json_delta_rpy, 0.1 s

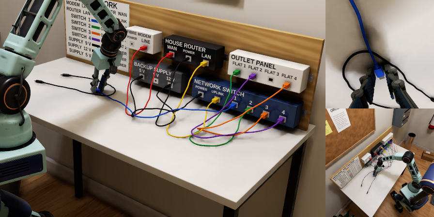R 466 320 826, -4 43 -90, -100 -9 0, 22. Base. Camera -267 -1205 1492, 52 75 -41, 83 -55 4

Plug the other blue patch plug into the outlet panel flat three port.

{"arm": {"position": {"x": 0.4, "y": -1.9, "z": -1.7}}}
